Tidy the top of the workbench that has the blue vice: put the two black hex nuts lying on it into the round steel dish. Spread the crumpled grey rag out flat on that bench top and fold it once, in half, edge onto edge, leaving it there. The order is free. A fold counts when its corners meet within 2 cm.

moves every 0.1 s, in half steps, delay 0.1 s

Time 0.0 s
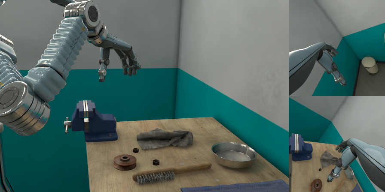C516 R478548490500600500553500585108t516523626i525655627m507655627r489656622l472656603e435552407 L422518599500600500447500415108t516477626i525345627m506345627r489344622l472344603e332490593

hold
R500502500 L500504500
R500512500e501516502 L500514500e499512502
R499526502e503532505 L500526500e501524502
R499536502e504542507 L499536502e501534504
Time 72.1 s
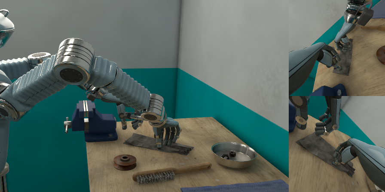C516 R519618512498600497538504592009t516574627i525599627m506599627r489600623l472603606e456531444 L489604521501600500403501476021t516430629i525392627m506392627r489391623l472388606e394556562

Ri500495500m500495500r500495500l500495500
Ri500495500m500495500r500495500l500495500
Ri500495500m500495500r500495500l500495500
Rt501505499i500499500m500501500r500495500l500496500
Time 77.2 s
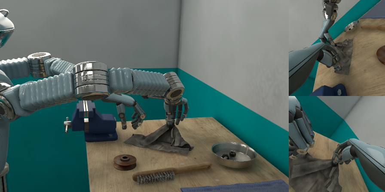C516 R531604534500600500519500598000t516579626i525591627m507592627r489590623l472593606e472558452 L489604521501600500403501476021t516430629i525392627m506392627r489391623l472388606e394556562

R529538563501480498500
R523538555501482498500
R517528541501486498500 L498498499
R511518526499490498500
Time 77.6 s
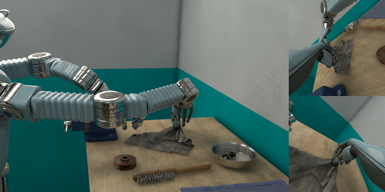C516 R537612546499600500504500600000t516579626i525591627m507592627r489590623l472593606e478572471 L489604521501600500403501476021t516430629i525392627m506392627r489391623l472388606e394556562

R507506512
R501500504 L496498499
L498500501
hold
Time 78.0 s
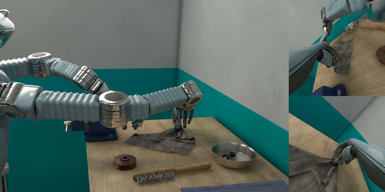C516 R538614549500600500501500600000t516579626i525591627m507592627r489590623l472593606e478573475 L489604520501600500403501476021t516430629i525392627m506392627r489391623l472388606e394556562

hold
L498498499
hold
hold
R498498499
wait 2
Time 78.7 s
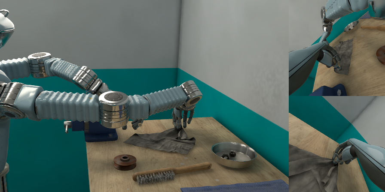C516 R539614549500600500501500600000t516579626i525591627m507592627r489590623l472593606e478573474 L489604521501600500403501476021t516430629i525392627m506392627r489391623l472388606e394556562

R500498500
hold
hold
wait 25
R498504499 Li500499500m500498500r500498500l500499500
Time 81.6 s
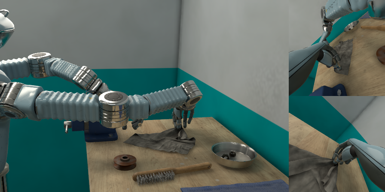C516 R539614549500600500501500600000t516579626i525591627m507592627r489590623l472593606e478573475 L489604521501600500403501476021t516430629i525392627m506392627r489391623l472388606e394556562

R498508499 Lt500500498
R498510501
R498508501 Li500499500l500499500
R498504499t501510496i499497498m499499499r500505500l500505501 Lt500501498
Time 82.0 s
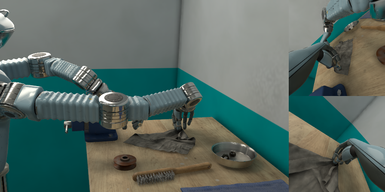C516 R539616549500600500501500600000t516579626i525591627m507592627r489590623l472593606e478574474 L489604521501600500403501476024t516431628i525391627m506390627r489390623l472387606e394556562

Rt501498500i500509500m500510500r500511500l499511501 Lt500501499
R498500499t501491500i500518500m500515500r500517500l500516501
Ri500518500m500517500r500515500 Lt500501500
Rt500492500m500510500r500510500l501510499
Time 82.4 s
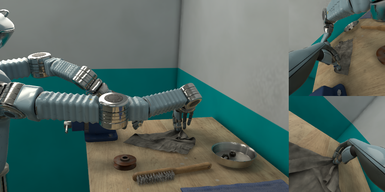C516 R538616549500600500501500600011t516576626i525603627m507603627r489603623l472606608e478574474 L489604521501600500403501476025t516432627i525390627m506390627r489390623l472387606e394556562

Rt500494500i500504500
Rt499493501
R500496500
R500486500t500500501
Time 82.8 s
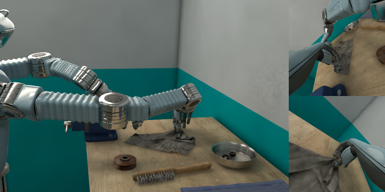C516 R539616549500600500501500600027t516567627i525610627m507610627r489610623l473613607e478574474 L489604521501600500403501476025t516432626i525390627m506390627r489390623l472387606e394556562

R498474499t501504498
R500462494t501505497
R501458488500502500500
R503468482500508500500
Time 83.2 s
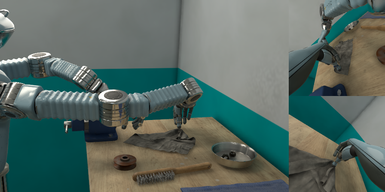C516 R539609547500600500502500600025t516568626i525610627m507610627r489610623l473613606e478571474 L489604521501600500403501476025t516432626i525390627m506390627r489390623l472387606e394556562

R505478476500516500500
R508486459500524500500
R513488443502528501500
R513490435502532501500
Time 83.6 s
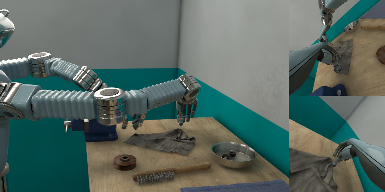C516 R541606540500600499516501599025t516568626i525610627m507610627r489610623l473613606e477568466 L489604521501600500403501476025t516432626i525390627m506390627r489390623l472387606e394556562

R511492434500534500500
R506494439500532500500
R501498446500528500500
R497502460500524500500
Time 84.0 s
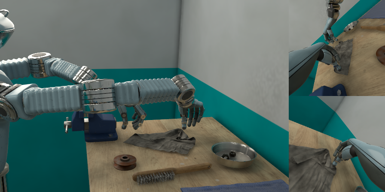C516 R543604525500600500542500591025t516568626i525610627m507610627r489610623l473613606e469551449 L489604520501600500403501476025t516432626i525390627m506390627r489390623l472387606e394556562

R497502468500522500500
R496504470500526500500
R495504467500528500500 L500500500
R492506464498528501500 L501508502500502500500
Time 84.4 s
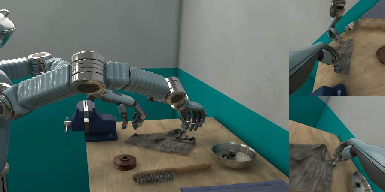C516 R543605518500600501559499581025t516568626i525610627m507610627r489610623l473613606e463536449 L489604521501600500403501476025t516432626i525390627m506390627r489390623l472387606e394556562

R490506464498528501500 L503518505500504500500e499502504
R489508466500528500500 L504522507500506500500e499498504
R489508467500528500500 L506520508500506500500e496498505
R489510467498528499500 L503512505e499498502
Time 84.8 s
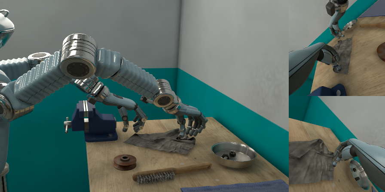C516 R541607511500600501573500568025t516568626i525610627m507610627r489610623l473613606e458529450 L490608522500600500402500479025t516432626i525390627m506390627r489389623l472387606e394557563

R488508469498526499500
R490506478500518500500
R494502486500512500500
hold
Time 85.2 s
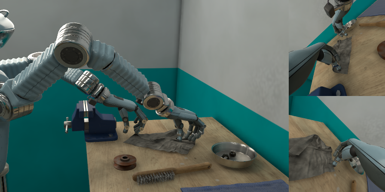C516 R539609506500600500584499554025t516568626i525610627m507610627r489610623l473613606e454522454 L490609522500600500402500480025t516432626i525390627m506390627r489389623l472387606e393556563

hold
hold
hold
Le499508502
Le501522502
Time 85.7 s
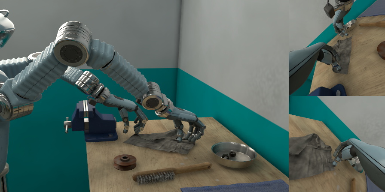C516 R539609505500600500585500553025t516568626i525610627m507610627r489610623l473613606e454521455 L490609522500600500402500480025t516432626i525390627m506390627r489389623l472387606e393556563

R498500499 Le501532504
R498508501 L500504500500498500500
R497520503502500499500 L499508502501494498500
R495530503503500497500 L499516504501488498500
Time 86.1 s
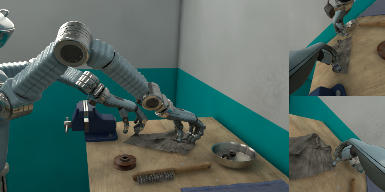C516 R539610505500600500585500553025t516568626i525610627m507610627r489610623l473613606e455523454 L490610523500600500402500478025t516432626i525390627m506390627r489389623l472387606e394561563

R495536503501500496500 L499528504501484498500
R497536503501500496500 L499532504501484498500e506530487
R498530501 L499528504501488498500e505536489
R498518499 L499524502501494498500e502528494
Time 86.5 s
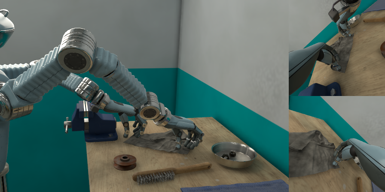C516 R538617506503600501585497553025t516568626i525610627m507610627r489610623l473613606e457526452 L490615523502600501405502469025t516432626i525390627m506390627r489389623l472387606e395565561

R498508499 L499522502
L498518499
hold
hold
